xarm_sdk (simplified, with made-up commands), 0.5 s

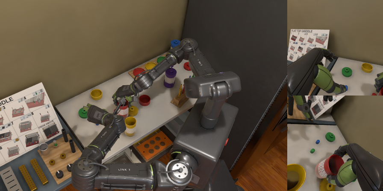R 478 -132 966, 0 1 -100, 98 22 0, 51, tips 15 14 124, 24 81 126, 5 80 125, -10 40 63, -21 39 58. L 532 20 1042, 38 -52 -77, -92 -26 -28, 81, tips 15 1 124, 24 -94 125, 6 -94 125, -10 -40 66, -22 -39 59. Base. Camera -28 694 2148, 28 -60 -75, -88 -48 5
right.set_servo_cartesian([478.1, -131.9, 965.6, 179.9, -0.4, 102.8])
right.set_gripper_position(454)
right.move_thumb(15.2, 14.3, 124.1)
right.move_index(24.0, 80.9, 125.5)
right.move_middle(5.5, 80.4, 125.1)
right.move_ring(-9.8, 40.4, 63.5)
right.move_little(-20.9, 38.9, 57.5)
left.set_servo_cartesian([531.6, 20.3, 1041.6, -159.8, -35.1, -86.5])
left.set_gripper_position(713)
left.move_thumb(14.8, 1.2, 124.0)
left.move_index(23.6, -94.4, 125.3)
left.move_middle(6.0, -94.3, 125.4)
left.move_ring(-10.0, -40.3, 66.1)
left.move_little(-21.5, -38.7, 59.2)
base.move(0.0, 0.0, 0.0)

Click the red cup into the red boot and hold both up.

right.set_servo_cartesian([444.3, -255.9, 988.4, 180.1, -0.4, 102.8])
right.set_gripper_position(316)
right.move_thumb(22.0, 72.1, 96.7)
right.move_index(21.2, 47.7, 116.6)
right.move_middle(4.9, 47.3, 113.1)
right.move_ring(-9.8, 40.4, 58.9)
right.move_little(-20.7, 39.7, 53.2)
left.set_servo_cartesian([530.8, 19.3, 1041.5, -159.8, -34.9, -86.5])
left.set_gripper_position(715)
left.move_thumb(14.9, 1.7, 124.0)
left.move_index(23.6, -94.7, 124.8)
left.move_middle(5.8, -94.5, 124.7)
left.move_ring(-10.0, -41.1, 65.4)
left.move_little(-21.3, -38.8, 59.4)
